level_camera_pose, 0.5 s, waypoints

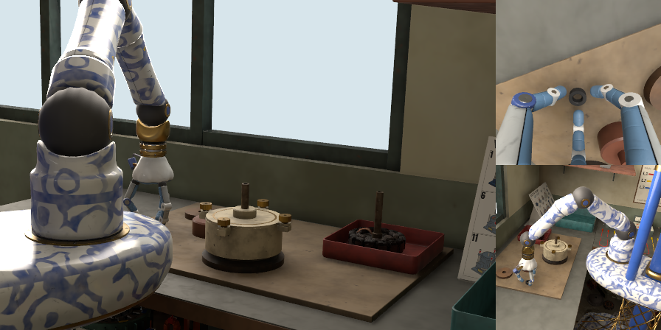R -203 441 1621, 0 100 0, 99 0 15, 43, tips 0 -29 146, 26 14 146, -25 15 146. Base. Camera 473, 1 19 98, 100 -3 0
R449610655500600500599500515043t500500500i500500500m500500500 B500500500

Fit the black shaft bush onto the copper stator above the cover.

R449612655500600500599500515038t500504501i497499501m503498501
